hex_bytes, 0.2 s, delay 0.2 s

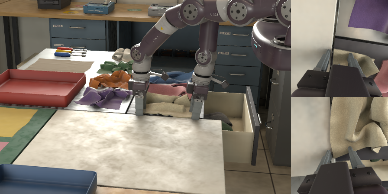R 193 641 1585, -13 99 3, -2 -3 100, 56. L -7 642 1619, 1 100 4, 15 -5 99, 57. Base. Camera 1456, 1 34 94, 100 -2 0

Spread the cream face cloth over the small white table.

8007E77FF8217E88048E07FE7D07FA81C8028008C4800800800
